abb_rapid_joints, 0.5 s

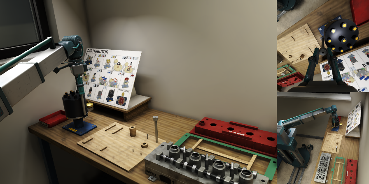R joints 70 102 154 154 0 -102 46, 312 -704 227, 0 0 -100, 90 -43 0, 23. Torso joints 654. Base. Camera -609 -66 587, 62 -71 -34, -77 -63 -8
MoveAbsJ [69.5,102.0,153.6,153.6,-0.1,-101.8,46.1], vmax, fine, tool0;
g_MoveTo 22.6;
Set_torso [654.4];
Set_base [0.0,0.0,0.0];

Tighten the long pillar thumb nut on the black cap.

MoveAbsJ [69.5,101.9,153.7,153.7,-0.2,-101.8,125.3], vmax, fine, tool0;
g_MoveTo 13.0;
